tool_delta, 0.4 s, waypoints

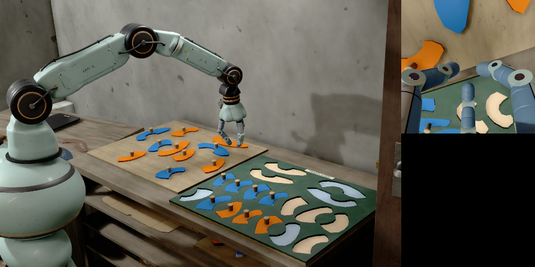R 81 735 1824, 5 100 4, 100 -5 -8, 26, tips 0 -21 147, 18 10 147, -18 11 147. Base. Camera 817, -2 36 93, 100 6 0

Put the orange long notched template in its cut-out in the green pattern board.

R619469506496502445501t500500500i501500500m500500500 B500500500
